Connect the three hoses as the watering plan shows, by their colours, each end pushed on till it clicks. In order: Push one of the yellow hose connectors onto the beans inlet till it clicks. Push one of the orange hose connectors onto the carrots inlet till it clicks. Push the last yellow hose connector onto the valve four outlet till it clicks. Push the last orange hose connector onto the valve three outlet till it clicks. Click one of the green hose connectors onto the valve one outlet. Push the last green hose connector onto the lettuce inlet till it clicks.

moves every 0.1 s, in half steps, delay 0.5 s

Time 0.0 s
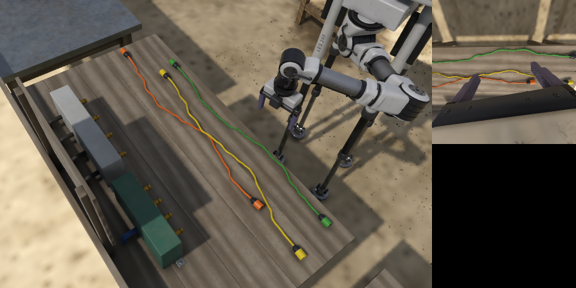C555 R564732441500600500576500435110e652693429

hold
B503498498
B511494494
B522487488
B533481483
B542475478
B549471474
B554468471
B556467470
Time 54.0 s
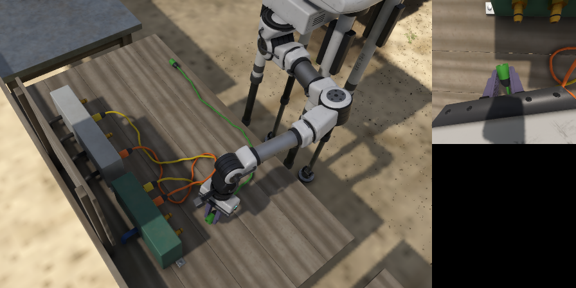C555 R512767367485597482424500565022e599698427

R496498496
hold
R499500499
hold
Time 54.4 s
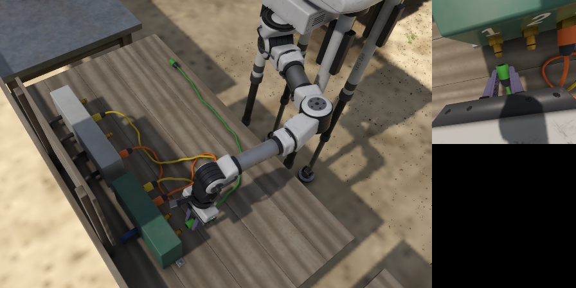C555 R499768362481597486440500580022e586702422

hold
R497500497
R492502494
R485502490
R482500487
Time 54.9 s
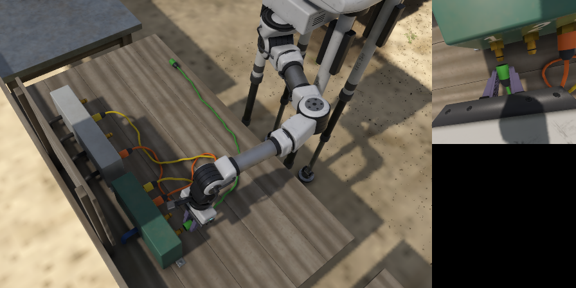C555 R498768361481597486439500580022e584703422

R483500486
R485500487
R486500489
R483500486
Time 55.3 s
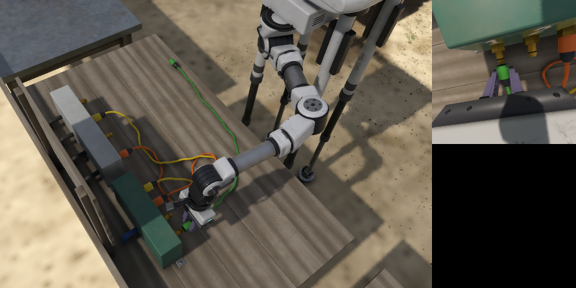C555 R497768361481597486439500580022e583703421

R483500486
R480500483
R475500480
R473500478
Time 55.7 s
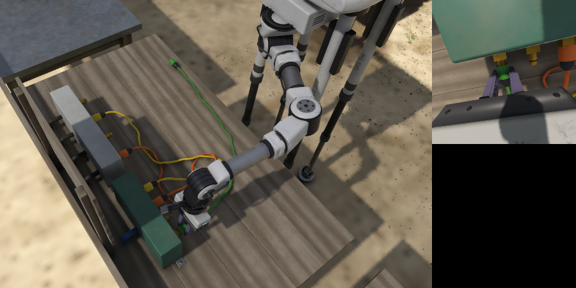C555 R494768358482597487440500580022e578704421

hold
R478500480
hold
hold
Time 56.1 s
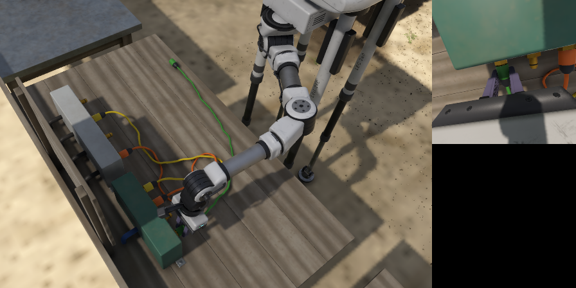C555 R492768357483598488440499580022e574704420

R485500487493500507500
R493502493491500508500
R499502499
R504502504
R504502504
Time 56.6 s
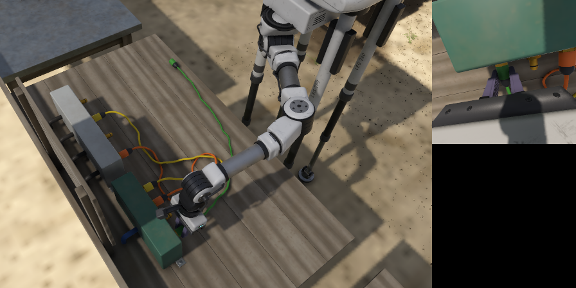C555 R492768357483598488440499580022e573704420

hold
hold
R503502503501500499518
R501502501
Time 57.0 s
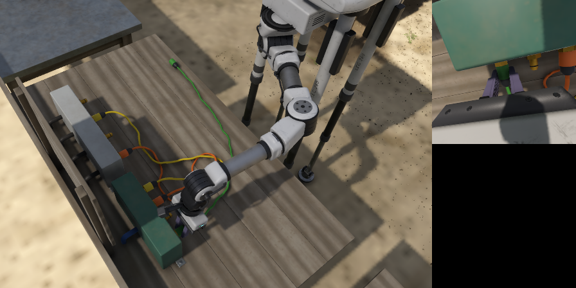C555 R492768357481597486440500580022e576704420

R501500501
R501496501
R504476510500506500500
R508456526500512500500
R509446555500518500500
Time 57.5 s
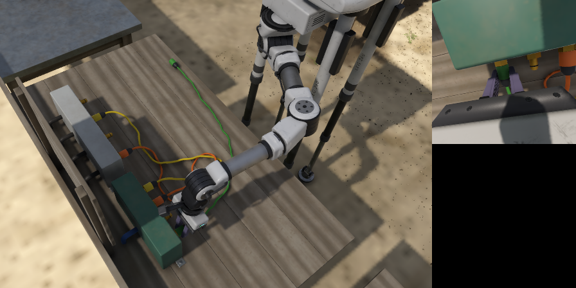C555 R492768357480597485440500580022e577704420

R508448585500524500500
R504462605500526500500
R500476612500526500500
R497486615501526499500
